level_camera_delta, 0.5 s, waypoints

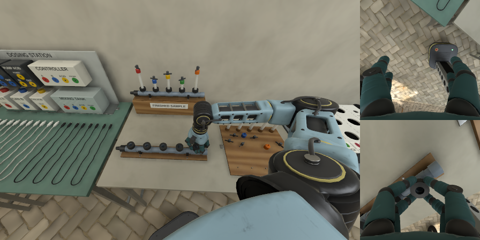R 78 517 306, 0 100 0, 77 0 -64, 11, tips 20 -13 129, 19 14 130, -19 13 130, -19 -14 130. L -463 320 -24, 0 100 0, 87 0 49, 112, tips 19 66 131, 19 -66 131, -19 -66 131, -19 66 131. Base. Head -29 47. Camera 1389, 0 73 68, 100 0 0

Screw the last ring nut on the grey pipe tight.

R500499501500659499489t499511495i500479490m500478489r500522489 L500500500 B500500500 E500500
